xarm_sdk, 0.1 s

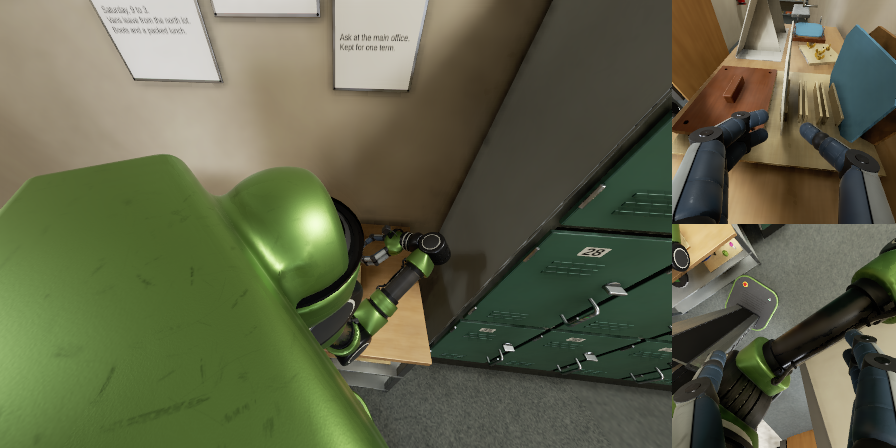R 236 -245 1355, 1 0 -100, 60 -80 1, 126, tips 0 -75 146, 12 74 147, -12 74 147. L 339 464 932, -79 37 -49, 45 89 -5, 34, tips 0 26 145, 12 -25 146, -12 -25 146. Base. Head 66 46. Camera 66 73 1556, 28 64 -72, 91 -41 0
right.set_servo_cartesian([235.5, -245.1, 1354.9, 179.6, -0.4, 36.6])
right.set_gripper_position(850)
right.move_thumb(0.0, -74.9, 145.6)
right.move_index(11.5, 73.6, 146.7)
right.move_middle(-11.5, 73.6, 146.7)
left.set_servo_cartesian([339.2, 464.4, 932.0, -173.7, -60.2, 147.7])
left.set_gripper_position(228)
left.move_thumb(0.0, 26.1, 145.3)
left.move_index(11.5, -25.1, 146.4)
left.move_middle(-11.5, -24.7, 146.2)
base.move(0.0, 0.0, 0.0)
head.move(66.0, 45.9)

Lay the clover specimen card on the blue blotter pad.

right.set_servo_cartesian([235.6, -244.9, 1354.9, 179.5, -0.4, 36.6])
left.set_servo_cartesian([332.9, 467.5, 928.6, -173.7, -60.2, 147.7])
left.set_gripper_position(193)
left.move_thumb(0.0, 21.1, 145.3)
left.move_index(11.5, -20.1, 146.4)
left.move_middle(-11.5, -20.7, 146.2)
